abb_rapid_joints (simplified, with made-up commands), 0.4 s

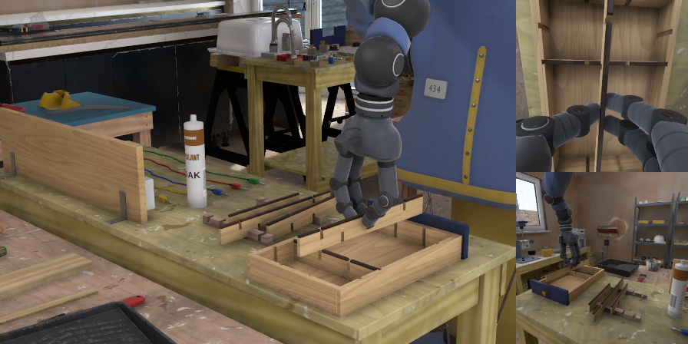R joints 133 -8 -128 94 -50 41 -78, 704 185 104, -1 -10 -99, -5 -99 10, 0, tips 0 -12 176, 15 11 177, -15 11 178. Torso joints 451. Camera 1707 989 550, -66 -70 -28, -72 69 -2
MoveAbsJ [133.2,-8.0,-127.8,93.7,-50.1,41.5,-77.6], v10, fine, tool0;
g_MoveTo 0.0;
Set_thumb [0.0,-11.8,175.7];
Set_index [15.2,10.7,177.0];
Set_middle [-15.2,10.6,177.5];
Set_torso [450.9];

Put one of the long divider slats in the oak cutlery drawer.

MoveAbsJ [131.3,-9.1,-126.5,91.9,-52.1,40.5,-79.9], v60, fine, tool0;
Set_thumb [0.0,9.5,164.7];
Set_index [15.2,-4.4,170.2];
Set_middle [-15.2,-5.4,170.2];
Set_torso [452.0];
